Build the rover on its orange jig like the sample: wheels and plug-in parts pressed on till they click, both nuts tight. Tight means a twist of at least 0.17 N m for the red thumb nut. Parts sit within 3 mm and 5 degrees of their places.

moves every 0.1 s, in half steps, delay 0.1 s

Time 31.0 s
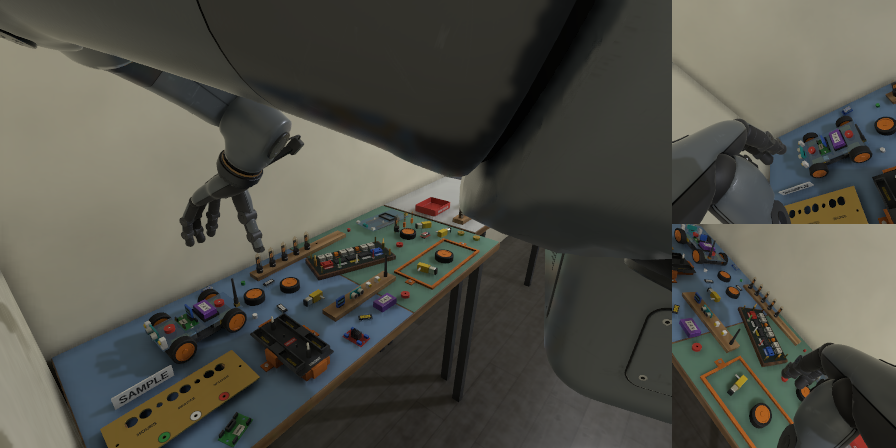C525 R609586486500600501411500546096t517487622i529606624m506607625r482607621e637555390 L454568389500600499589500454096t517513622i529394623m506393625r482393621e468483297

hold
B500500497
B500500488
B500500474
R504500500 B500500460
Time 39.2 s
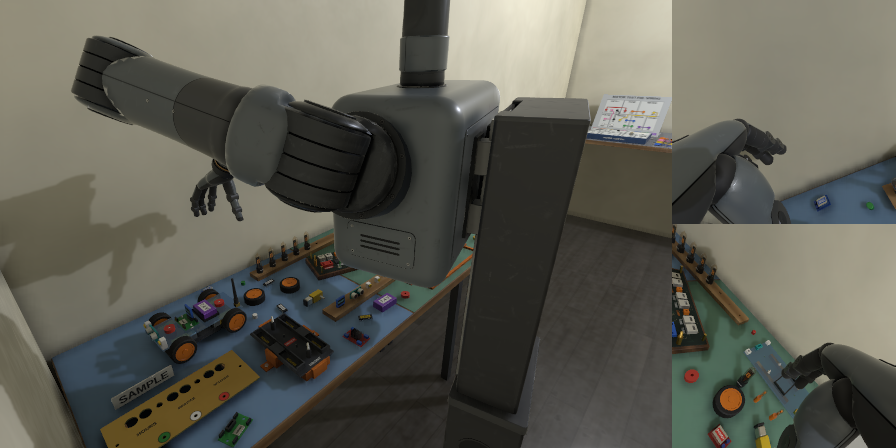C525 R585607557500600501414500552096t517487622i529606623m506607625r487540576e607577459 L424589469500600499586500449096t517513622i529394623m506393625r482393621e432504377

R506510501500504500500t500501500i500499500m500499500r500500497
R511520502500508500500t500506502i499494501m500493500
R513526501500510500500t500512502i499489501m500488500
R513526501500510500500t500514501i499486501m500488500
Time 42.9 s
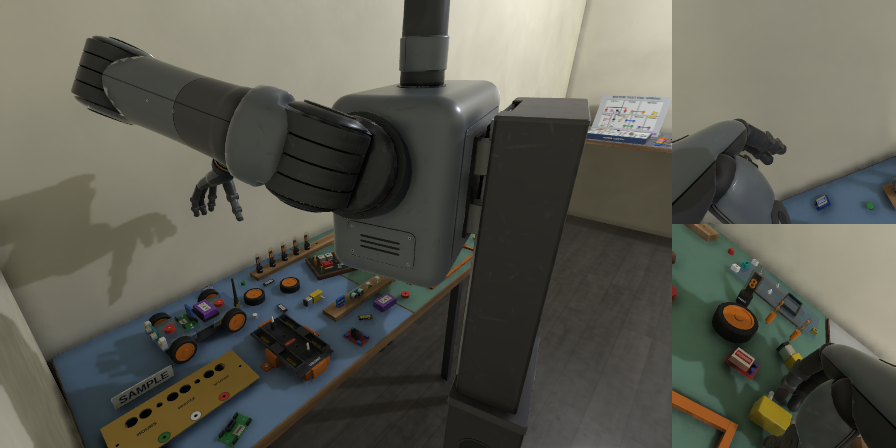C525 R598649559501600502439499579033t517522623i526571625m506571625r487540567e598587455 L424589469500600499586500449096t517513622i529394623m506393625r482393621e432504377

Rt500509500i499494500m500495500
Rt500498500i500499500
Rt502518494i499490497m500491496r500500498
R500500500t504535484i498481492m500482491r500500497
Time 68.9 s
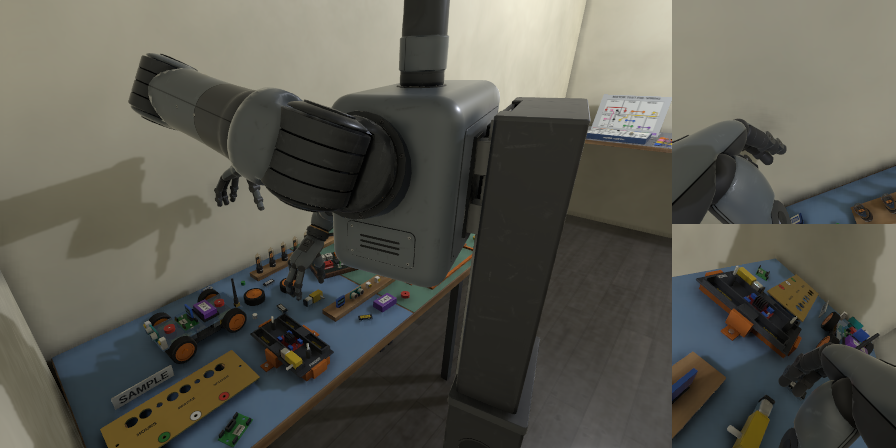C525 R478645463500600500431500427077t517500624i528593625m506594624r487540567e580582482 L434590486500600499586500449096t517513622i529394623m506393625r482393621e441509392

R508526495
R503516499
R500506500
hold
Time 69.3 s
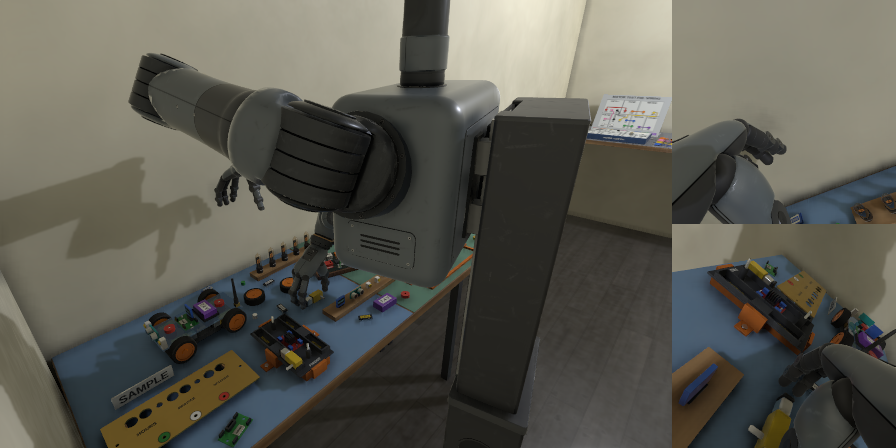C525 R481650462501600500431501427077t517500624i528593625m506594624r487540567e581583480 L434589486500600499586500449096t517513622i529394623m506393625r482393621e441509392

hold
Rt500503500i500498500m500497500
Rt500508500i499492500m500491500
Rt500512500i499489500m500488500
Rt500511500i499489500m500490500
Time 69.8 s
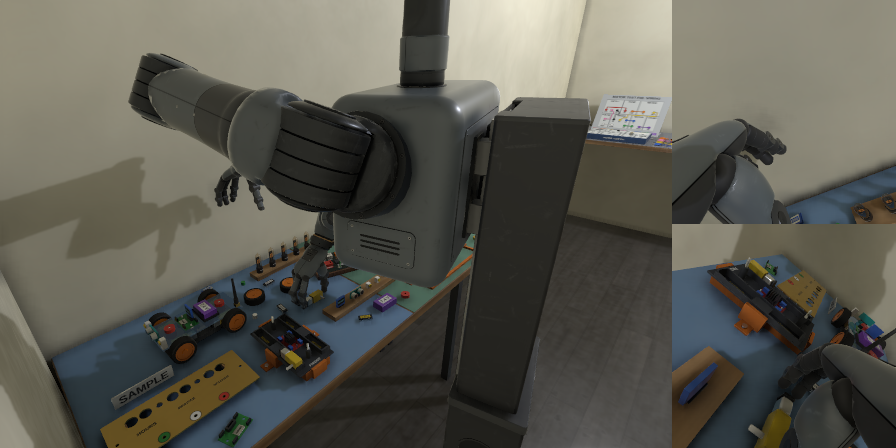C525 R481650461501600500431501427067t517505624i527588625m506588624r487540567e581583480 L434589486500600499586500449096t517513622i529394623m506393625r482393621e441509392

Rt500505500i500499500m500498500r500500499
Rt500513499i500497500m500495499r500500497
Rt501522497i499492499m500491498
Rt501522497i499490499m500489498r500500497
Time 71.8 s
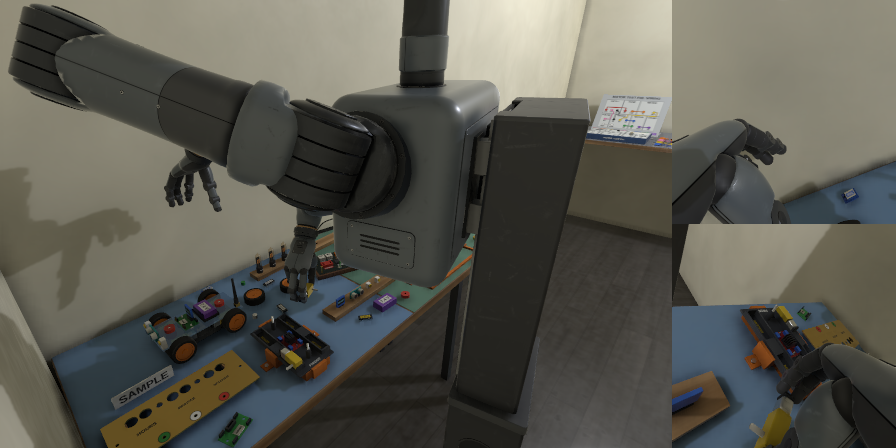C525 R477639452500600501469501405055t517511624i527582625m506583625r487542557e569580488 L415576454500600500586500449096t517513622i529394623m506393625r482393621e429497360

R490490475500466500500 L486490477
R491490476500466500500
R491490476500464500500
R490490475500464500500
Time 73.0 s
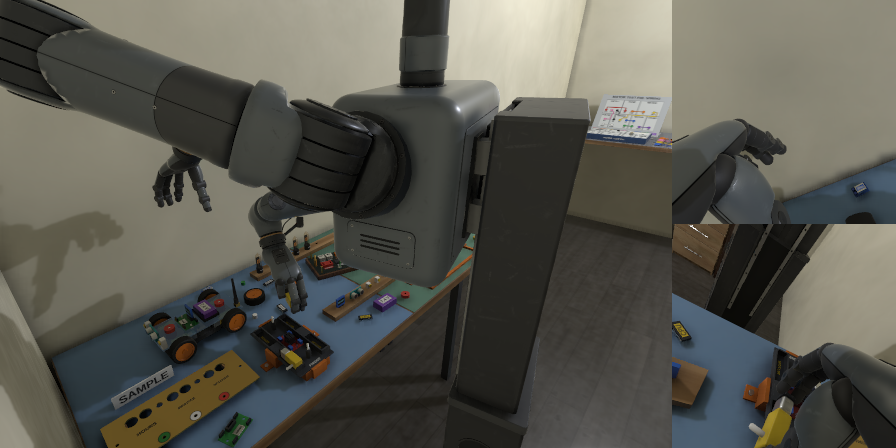C525 R470634436500600500547500412055t517511624i527582625m506583625r487542557e538580487 L412574450500600499586500449096t517513622i529394623m506393625r482393621e428496353

R491502476500466500500
R491506476500468500500
R493510481500476500500
R496514488500484500500
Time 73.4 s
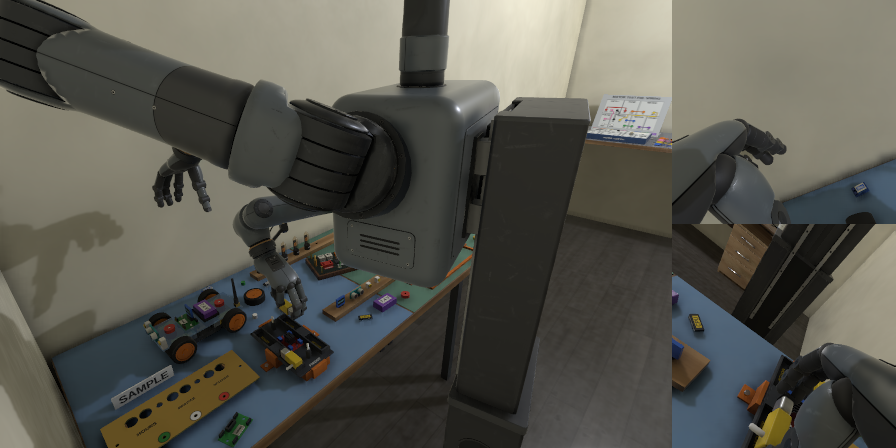C525 R468635431500600500567500426055t517511624i527582625m506583625r487542557e528579484 L412574450500600499586500449096t517513622i529394623m506393625r482393621e428496353

R499512494
hold
hold
hold
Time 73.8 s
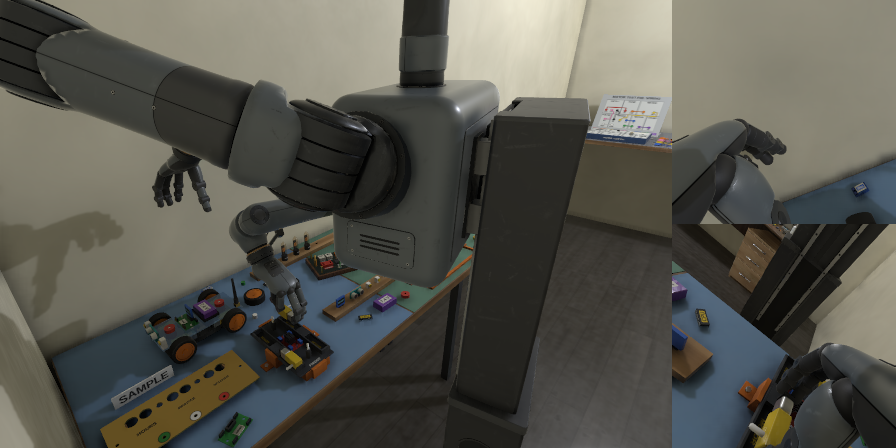C525 R468637430500600500570500429055t517511624i527582625m506583625r487542557e525579482 L412574450500600499586500449096t517513622i529394623m506393625r482393621e428496353

R500502500502500497500
R501506498505500492500
R501506498506500490500
R503506499507500488500
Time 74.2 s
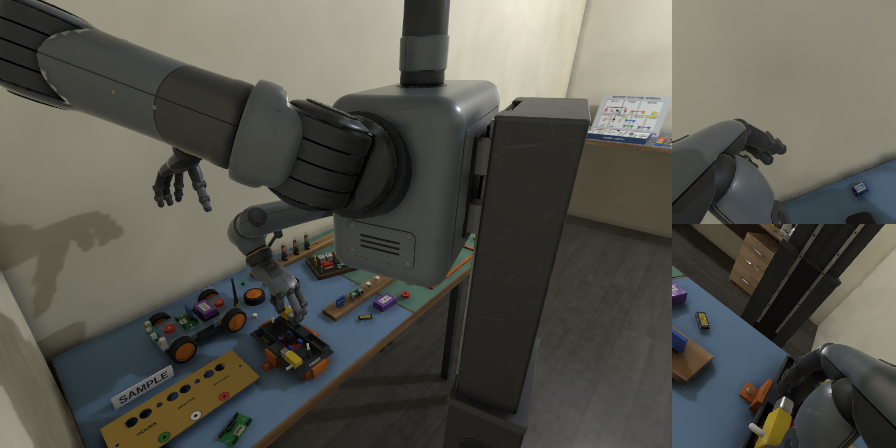C525 R468638429504600502570499429055t517511624i527582625m506583625r487542557e524579481 L412574450500600499586500449096t517513622i529394623m506393625r482393621e428496353

R503508499507502488500
R503508499506502490500e483494494
R500510500e486488500
R498512499501500498500e489490503
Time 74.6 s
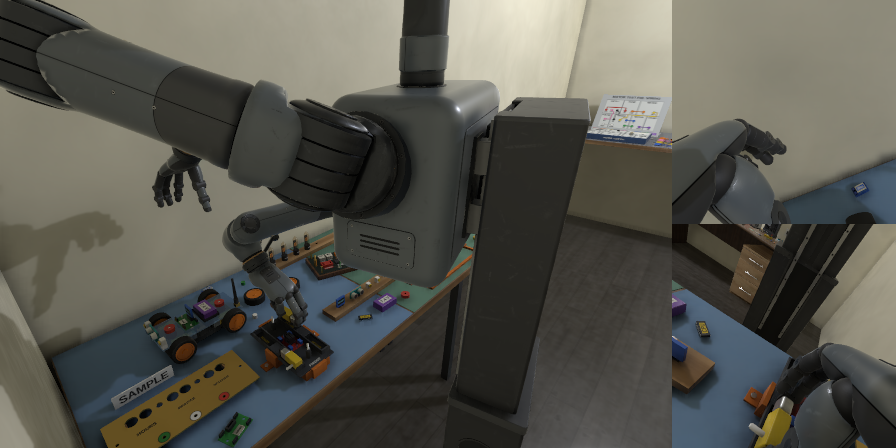C525 R469640430512599507570497428055t517511624i527582625m506583625r487542557e520579479 L412574450500600499586500449096t517513622i529394623m506393625r482393621e428496353

R497510501e492494502
R493504500
R490500501499500502500
R493500500498500503500
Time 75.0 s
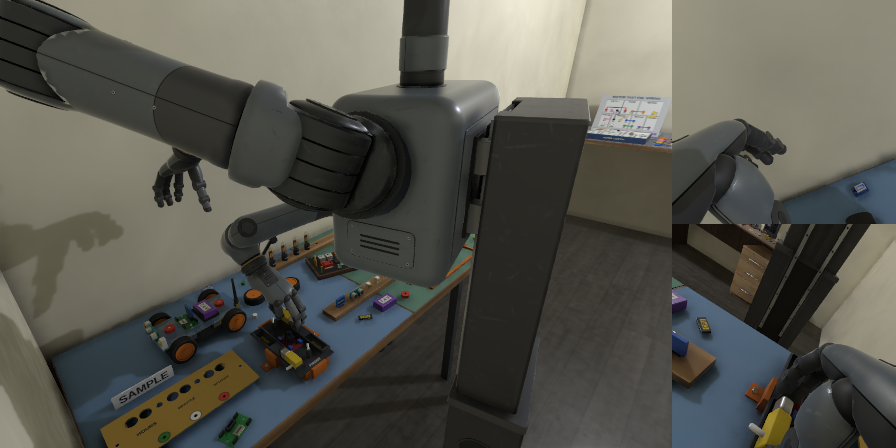C525 R468642430512599507570496428055t517511624i527582625m506583625r487542557e518577479 L412574450500600499586500449096t517513622i529394623m506393625r482393621e428496353

R498502503494500510500
R504504505489500517500
R508508503489500517500
R508510503492500514500
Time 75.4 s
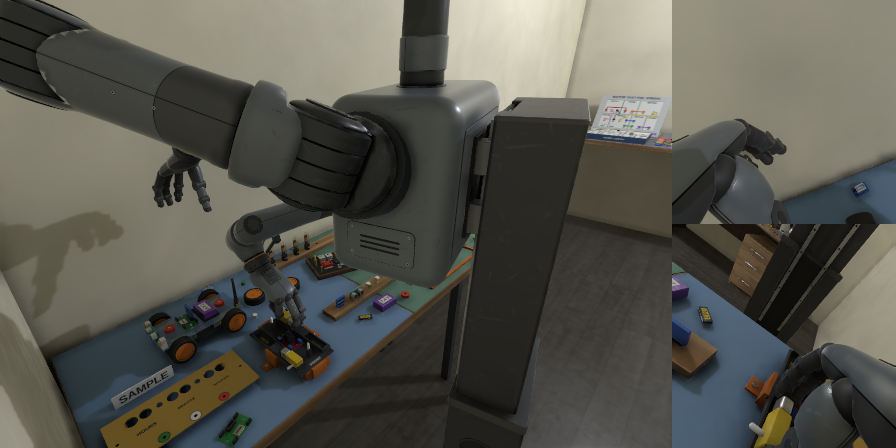C525 R467642430504600502570499428055t517511624i527583625m506583625r487542557e521578481 L412574450500600499586500449096t517513622i529394623m506393625r482393621e428496353

R506510501493500507500
R506512501
hold
R504510500
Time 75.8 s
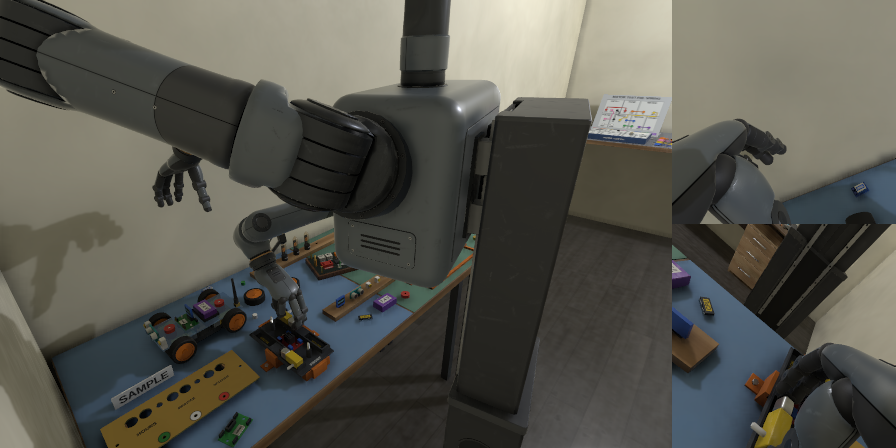C525 R468643430498600498570500429055t516511623i527582625m506583625r487542557e525578483 L412574450500600499586500449096t517513622i529394623m506393625r482393621e428496353

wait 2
Rt502519498i500492499m500489498r500501500
Rt501506500i500497500m500496500
Rt500499500i500501500m500501500r500499500
Rt500499500i500502500m500502500r500499500
Rt500499500i500502500m500503500
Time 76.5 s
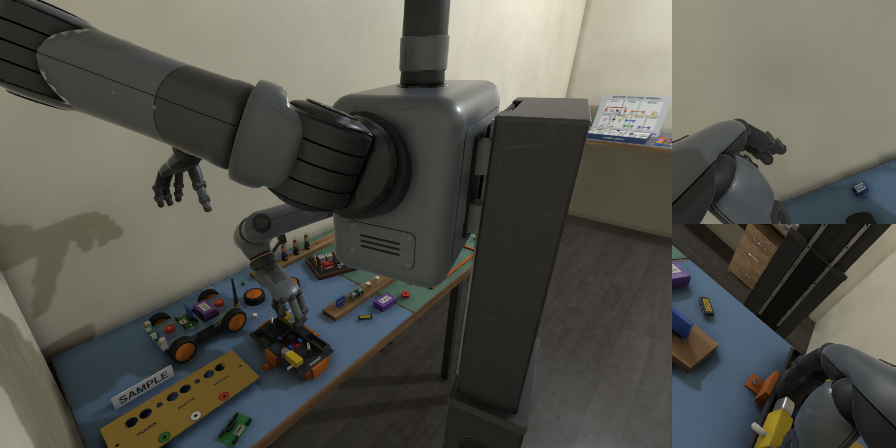C525 R468643430498600498570500429058t516509623i527582625m506583624r486542557e525578483 L412574450500600499586500449096t517513622i529394623m506393625r482393621e428496353

Rt500499500i500503500m500504501
Rt500495500i501505500m500508501r500500502
Rt501495500i501506500m500510501r500499505
Rm500511501r500498506
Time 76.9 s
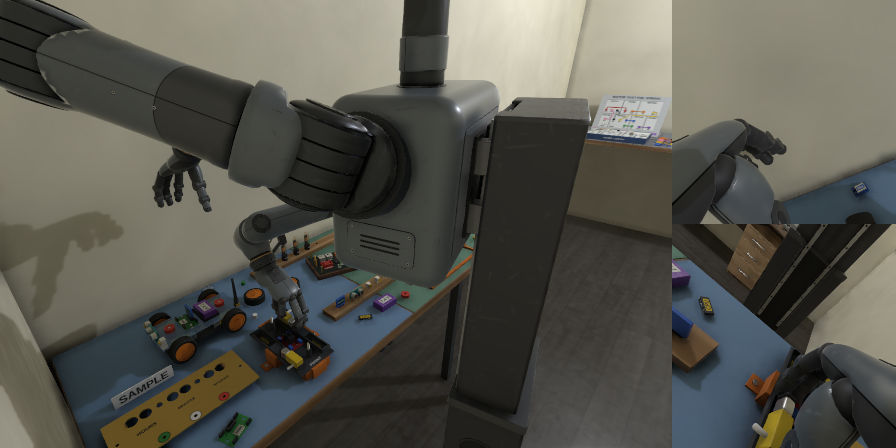C525 R468643430499600497570499428063t516506623i527586625m506584624r487542557e525578483 L412574450500600499586500449096t517513622i529394623m506393625r482393621e428496353

Rt501499500m500510501r500499506
R502504501t500501500m500508501r500500505
R503492499m500507501
R504478498
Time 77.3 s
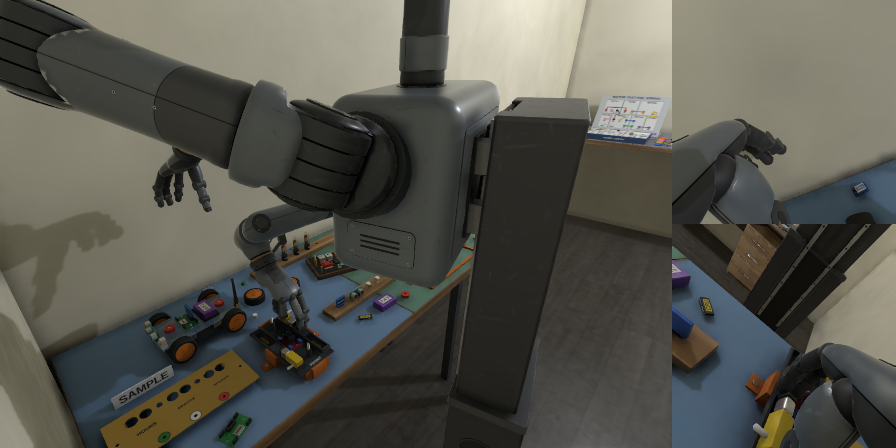C525 R468643430499600497570499428072t517503623i528590625m506592624r487540565e526578483 L412574450500600499586500449096t517513622i529394623m506393625r482393621e428496353

R511474486503498499500m500498500
R522484476503498499500m500494500
R525498471503498499500m500494500
R522508472503498499500
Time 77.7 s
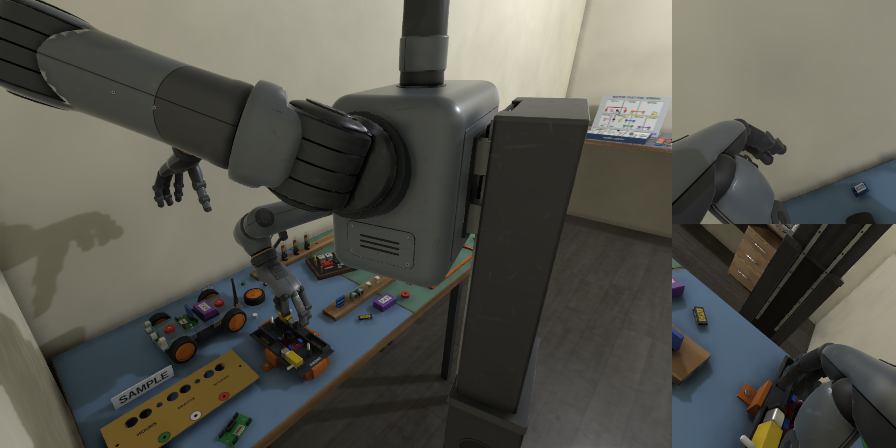C525 R470639428499600499570500429074t517502623i528590625m506594625r487540566e526578484 L412574450500600499586500449096t517513622i529394623m506393625r482393621e428496353

R514516481501498498500
R511520490t501508501
R509522494t501511501
R511524493t501513501
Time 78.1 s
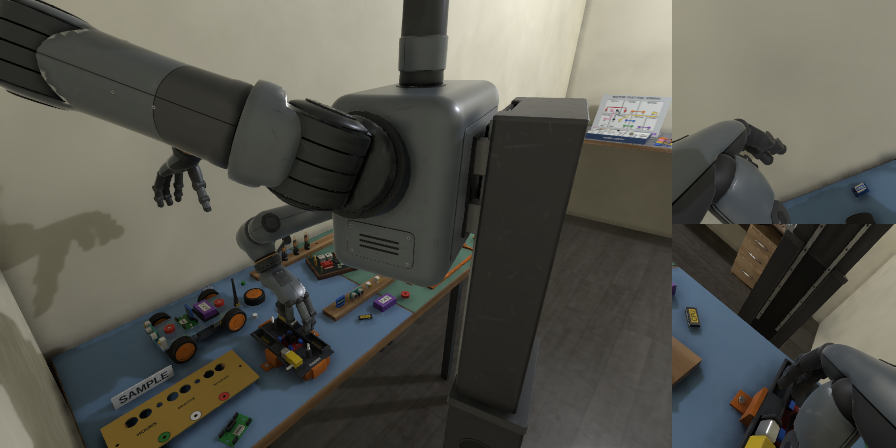C525 R472641424498600501571502430079t516495623i528590625m506590625r487540566e527579483 L412574450500600499586500449096t517513622i529394623m506393625r482393621e428496353

R511526493t502515501
R511528493t502517501
R510528495t503519501
R512526496t503521501
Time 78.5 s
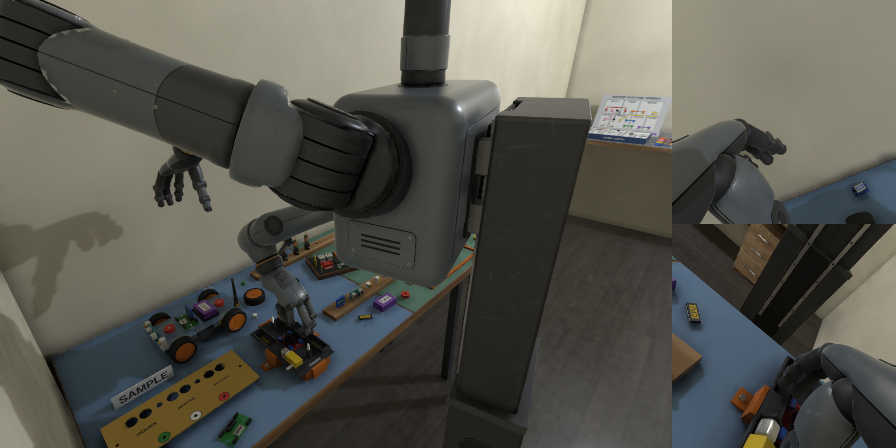C525 R472642424496600503571505430079t516494623i528590625m506590625r487540566e527579483 L413574450500600499586500449096t517513622i529394623m506393625r482393621e428496353

Rt503523501
Rt503524500
Rt503526500
R513528494t503527500
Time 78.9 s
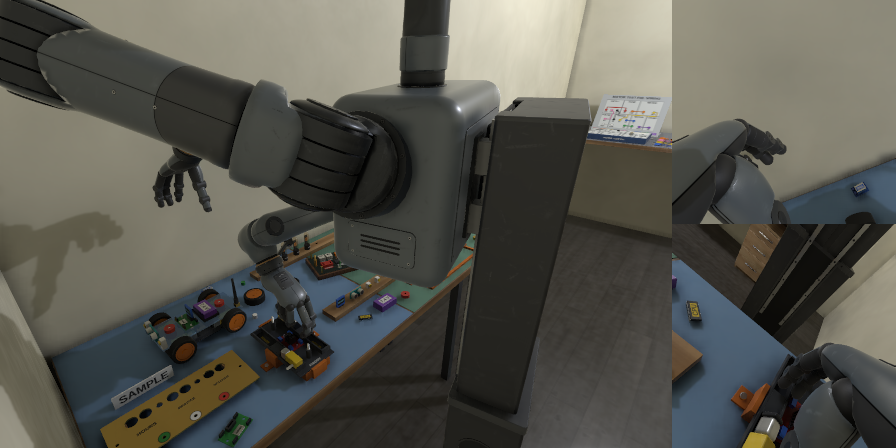C525 R472642424495600504571506430078t516495623i528590625m506590625r487540566e527579483 L412574450500600499586500449096t517513622i529394623m506393625r482393621e428496353

R515532495t503528499
R516532493t504529499
Rt504529498
Rt504530498
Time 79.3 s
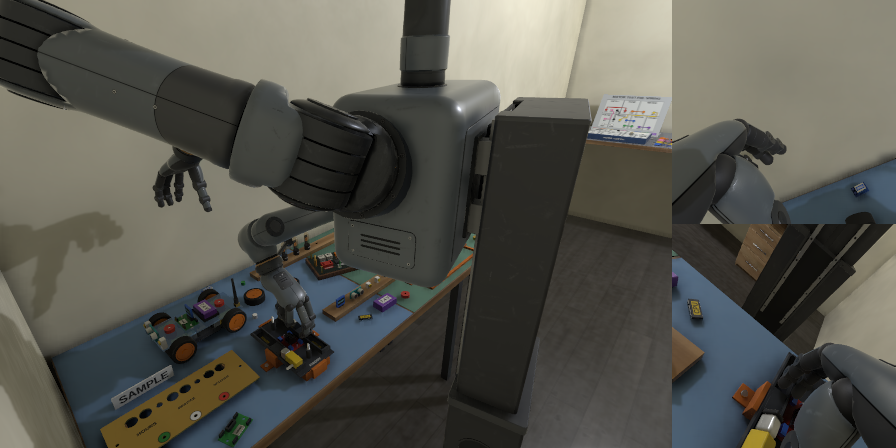C525 R472642424494600504571507430076t516497623i528590625m506591625r487540566e527579483 L413574450500600499586500449096t517513622i529394623m506393625r482393621e428496353

Rt504531498
R516528493t504531497
R506514499t504532497m500499500
R495500504
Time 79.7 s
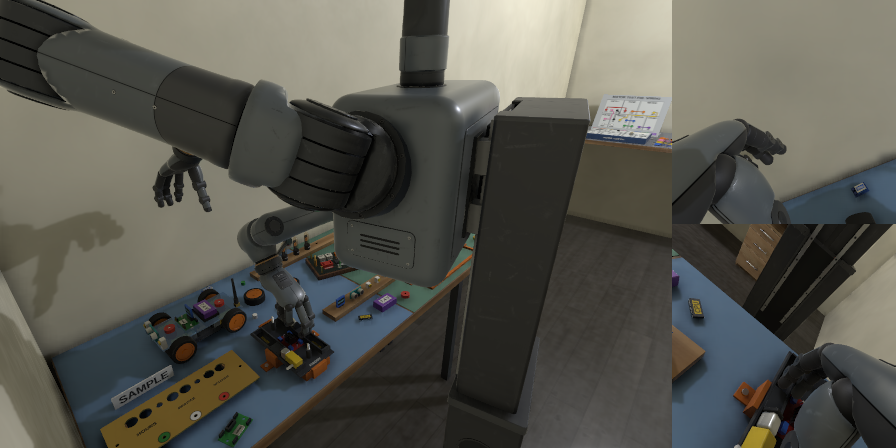C525 R471642425494600504571507430073t516501623i528590625m506590625r487540566e527579483 L412575450500600499586500449096t517513622i529394623m506393625r482393621e428496353

R496490502t505530497
R502484497t504526497
R509480494t503521498
R511480490t503518498
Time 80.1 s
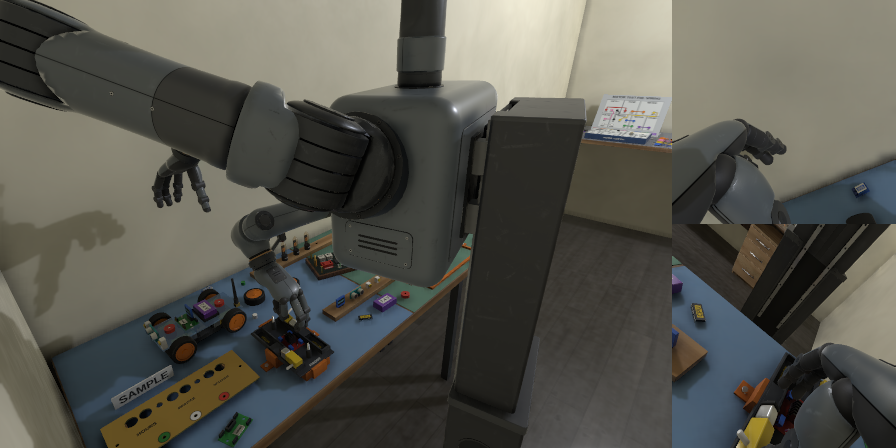C525 R469639426499600501571502430055t519519623i528590625m506590625r487540566e525578483 L412575450500600499586499449096t517513622i529394623m506393625r482393621e428496353

R504486498t498487502
Rt497478502
R498502503t497479501
hold
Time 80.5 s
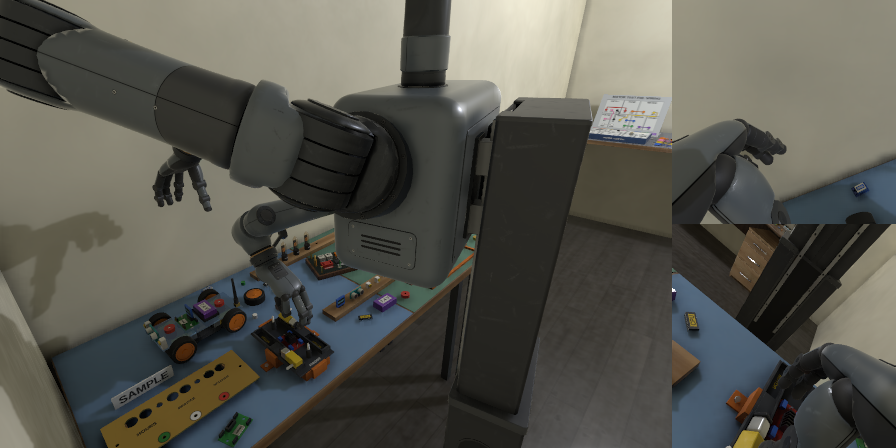C525 R471637425499600500571500430062t518511624i528590625m506590625r487540566e525578484 L412574450500600499586500449096t517513622i529394623m506393625r482393621e428496353

hold
hold
R501500498
hold
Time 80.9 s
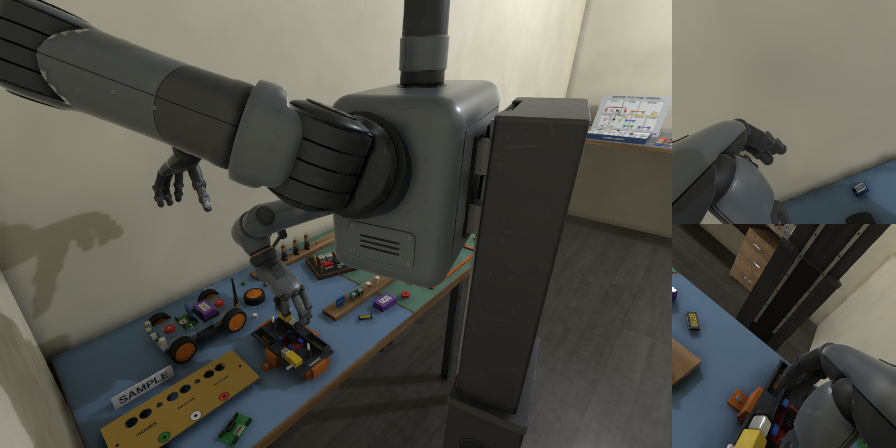C525 R471637425500600500571500430069t517504623i528590625m506590625r487540566e525578484 L412574450500600499586500449096t517513622i529394623m506393625r482393621e428496353

hold
hold
Rt500497501i500502501m500495499
Rt500493501i501507501m500478491
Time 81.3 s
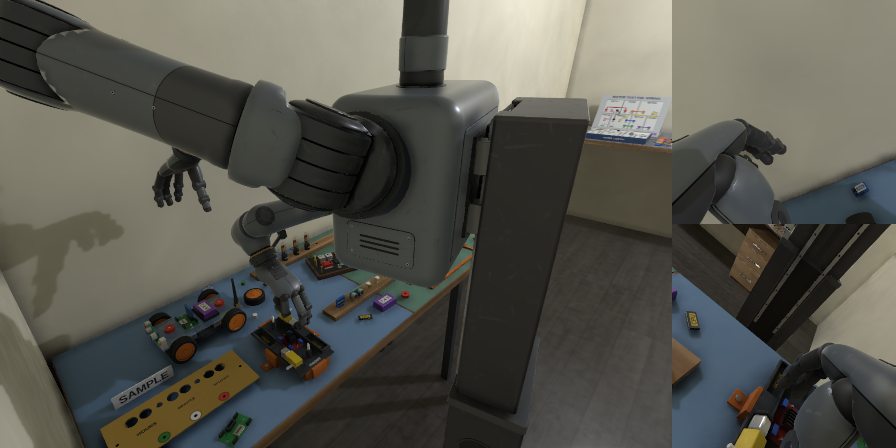C525 R470637425500600500571500430069t517504623i528590625m506589625r487540566e525578484 L412574450500600499586500449096t517513622i529394623m506393625r482393621e428496353

Rt500488500i501511500m500463474
Rt500487498i501511498m500463461
Ri501507498m500479463
Rm500492478
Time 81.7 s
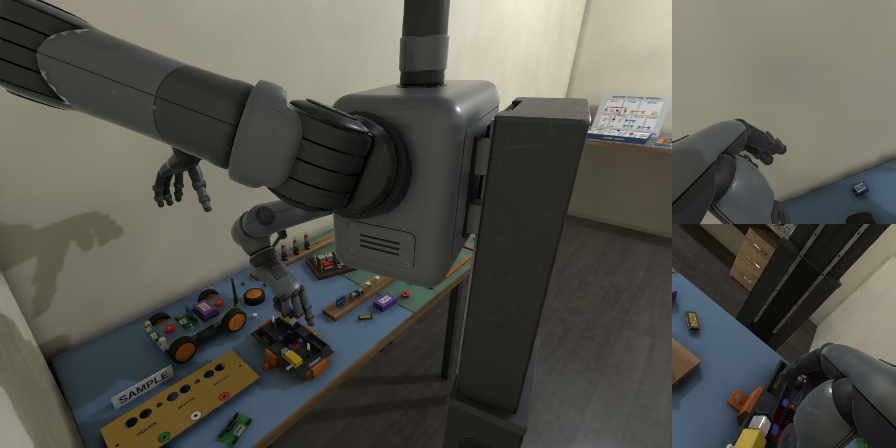C525 R470637425500600500571500430068t517490623i529603624m506547591r487540566e525578484 L412574450500600499586500449096t517513622i529394623m506393625r482393621e428496353

hold
Rm500499497
Rt500502501i499492502m500500498
R497500501502502497500t500507502i499490502
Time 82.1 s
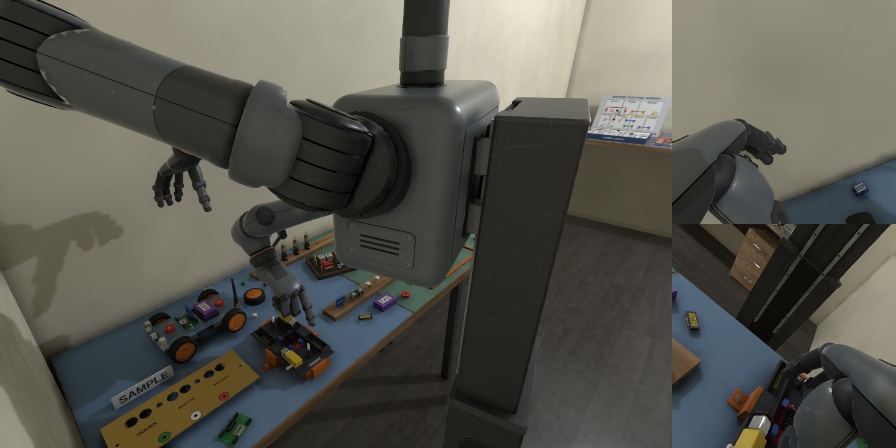C525 R470637425500600500571500430070t517488622i529605624m506543576r487540566e525578484 L412574450500600499586500449096t517513622i529394623m506393625r482393621e428496353

R492500502505506496500t500511502i499492501
R490500501505508496500t500505501i499496500
R490498501505506496500i499497500
R490498501505506496500i500497500
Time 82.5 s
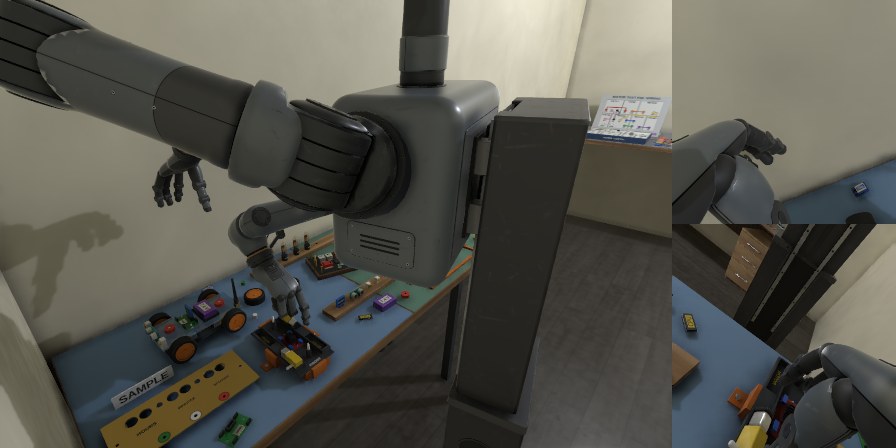C525 R469637426503600503568500427057t517496624i528594625m506544575r487540566e523578483 L412574450500600499586500449096t517513622i529394623m506393625r482393621e428496353

R489498503505506496500
R490498501505506496500
R490498501505506496500t500502499
R490498501505506496500t500503500
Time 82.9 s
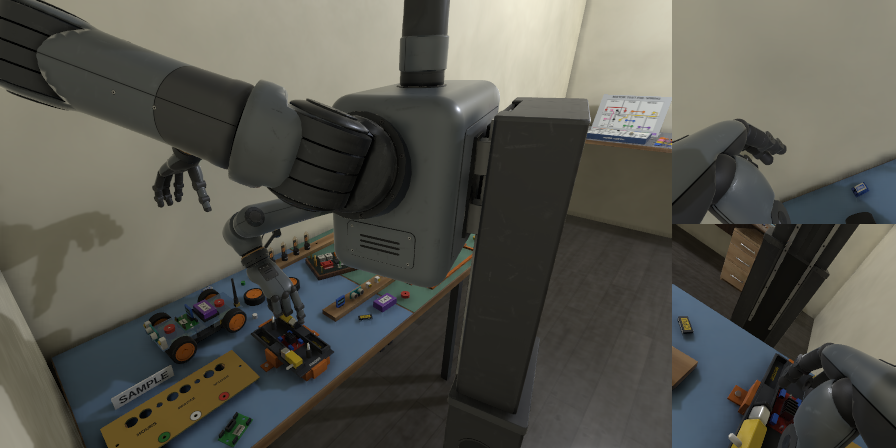C525 R467636426506600506565501424056t517496624i528592625m506544575r487540566e521577481 L412574450500600499586500449096t517513622i529394623m506393625r482393621e428496353

R490498501505506496500t500504500
R492498502505506496500t500503500i500496500
R492498502504506498500t501515501i499484500m500500498r500500498
R494500501503504499500t500501500i500499500m500501500r500500501
